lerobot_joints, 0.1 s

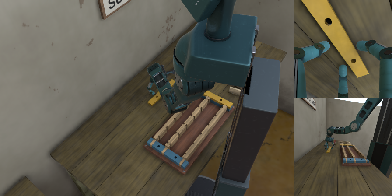R joints 53 21 66 -24 -53 -141, 342 -401 32, 0 0 -100, -13 99 0, 60, tips 0 -38 153, 34 19 153, -34 19 153. Torso joints 842. Base. Camera -23 617 1260, 26 -59 -77, -94 -32 -7
{"j1.pos": 52.5, "j2.pos": 21.1, "j3.pos": 66.1, "j4.pos": -23.8, "j5.pos": -53.4, "j6.pos": -141.5, "grip.pos": 41, "thumb_x.pos": 0.0, "thumb_y.pos": -38.1, "thumb_z.pos": 152.5, "index_x.pos": 33.5, "index_y.pos": 19.4, "index_z.pos": 152.9, "middle_x.pos": -33.5, "middle_y.pos": 19.4, "middle_z.pos": 152.7, "t1.pos": 841.9, "forward.pos": 0.0, "left.pos": 0.0, "turn_left.pos": 0.0}

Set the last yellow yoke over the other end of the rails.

{"j1.pos": 52.5, "j2.pos": 21.8, "j3.pos": 62.1, "j4.pos": -24.9, "j5.pos": -50.3, "j6.pos": -139.8, "grip.pos": 41, "thumb_x.pos": 0.0, "thumb_y.pos": -38.7, "thumb_z.pos": 152.5, "index_x.pos": 33.3, "index_y.pos": 18.8, "index_z.pos": 152.9, "middle_x.pos": -33.3, "middle_y.pos": 18.8, "middle_z.pos": 152.7, "t1.pos": 841.9, "forward.pos": -0.1, "left.pos": 0.0, "turn_left.pos": 0.0}
